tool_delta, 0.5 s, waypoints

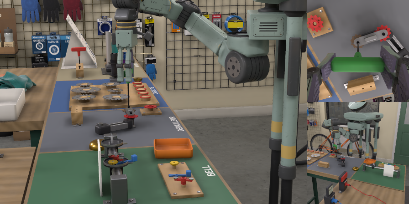R -87 295 1632, 0 100 0, -19 0 -98, 73. Base. Camera 452, 0 23 97, 100 1 0

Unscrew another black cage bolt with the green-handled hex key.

R501500500499500639490 B500500500
